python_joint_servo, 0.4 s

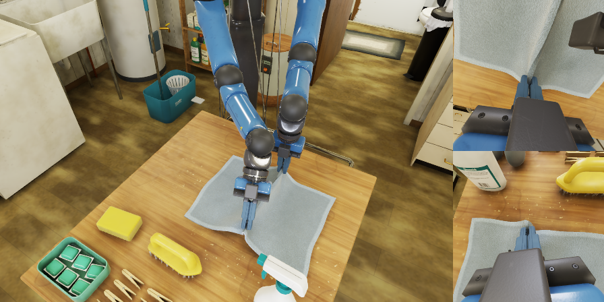R joints -1 54 43 -22 -60 33, 849 -268 71, 59 -30 -74, -46 -89 0, 5. L joints -28 61 39 0 -95 -9, 675 -98 66, 8 -4 -100, -60 -80 -2, 7. Torso joints 604. Camera 1285 -427 805, -69 16 -70, 23 97 0
right.servo_j([-0.025, 0.948, 0.742, -0.376, -1.053, 0.579])
right.gripper.move(0.005)
left.servo_j([-0.487, 1.056, 0.684, -0.003, -1.653, -0.157])
left.gripper.move(0.007)
torso.move(0.604)

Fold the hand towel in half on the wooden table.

right.servo_j([-0.025, 0.990, 0.787, -0.469, -1.196, 0.790])
right.gripper.move(0.000)
left.servo_j([-0.495, 1.132, 0.647, -0.126, -1.606, -0.402])
left.gripper.move(0.008)
